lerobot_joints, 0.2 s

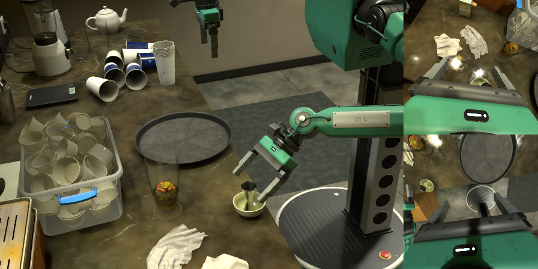R joints 112 3 -95 77 -67 91 -107, 570 99 388, 0 0 -100, 0 -100 0, 110. L joints 6 79 -20 118 30 -49 -116, 580 494 161, 76 13 -64, 21 -98 5, 110. Torso joints 722. Camera 890 1431 922, -17 -83 -52, -97 24 -7
{"right_j1.pos": 112.3, "right_j2.pos": 3.2, "right_j3.pos": -95.3, "right_j4.pos": 77.3, "right_j5.pos": -67.5, "right_j6.pos": 91.2, "right_j7.pos": -106.8, "right_grip.pos": 100, "left_j1.pos": 5.7, "left_j2.pos": 78.6, "left_j3.pos": -20.4, "left_j4.pos": 118.2, "left_j5.pos": 30.4, "left_j6.pos": -49.4, "left_j7.pos": -115.5, "left_grip.pos": 100, "t1.pos": 722.5}

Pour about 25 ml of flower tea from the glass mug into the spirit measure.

{"right_j1.pos": 112.3, "right_j2.pos": 3.2, "right_j3.pos": -95.3, "right_j4.pos": 77.3, "right_j5.pos": -67.5, "right_j6.pos": 91.1, "right_j7.pos": -106.7, "right_grip.pos": 100, "left_j1.pos": 13.6, "left_j2.pos": 70.6, "left_j3.pos": -27.1, "left_j4.pos": 116.5, "left_j5.pos": 20.2, "left_j6.pos": -49.4, "left_j7.pos": -115.4, "left_grip.pos": 100, "t1.pos": 722.9}
